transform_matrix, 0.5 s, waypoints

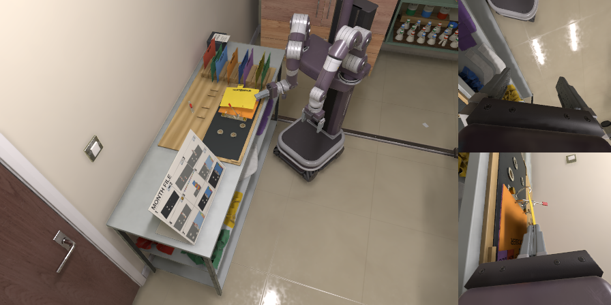R 447 -142 85, 94 -33 -9, 10 2 99, 0. L 403 230 113, 0 0 -100, 0 100 0, 94. Base. Camera 1416 864 1482, -34 -47 -81, -75 65 -6
right matrix: 0.323 0.105 0.941 0.447 0.945 0.023 -0.327 -0.142 -0.056 0.994 -0.092 0.085; gripper: 0.000
left matrix: -1.000 0.000 -0.002 0.403 0.000 1.000 0.000 0.230 0.002 0.000 -1.000 0.113; gripper: 0.094
base: 0.000 0.000 0.000

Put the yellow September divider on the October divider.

right matrix: 0.330 0.107 0.938 0.464 0.942 0.023 -0.334 -0.132 -0.057 0.994 -0.094 0.082
left matrix: -1.000 0.000 -0.002 0.403 0.000 1.000 0.001 0.230 0.002 0.001 -1.000 0.113
